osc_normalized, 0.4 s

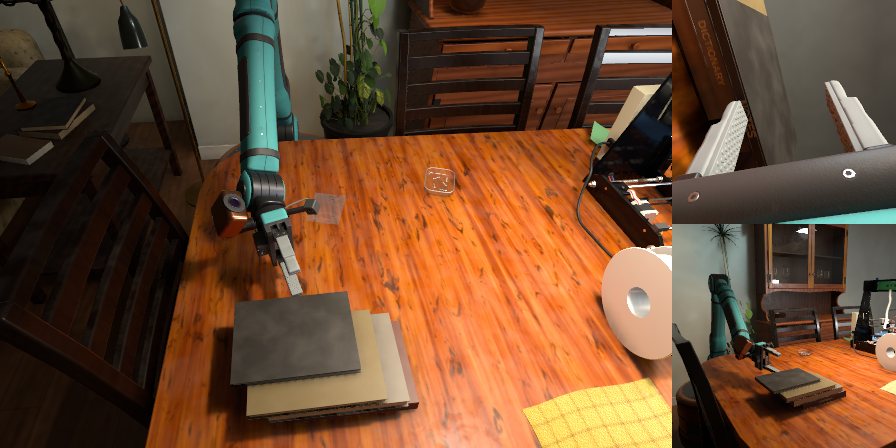R 921 36 107, 96 26 -12, 12 -1 99, 65. Camera 1381 57 680, -71 8 -69, 11 99 0

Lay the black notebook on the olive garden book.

[0.197, 0.001, 0.001, 0.000, 0.000, 0.000, -0.18]
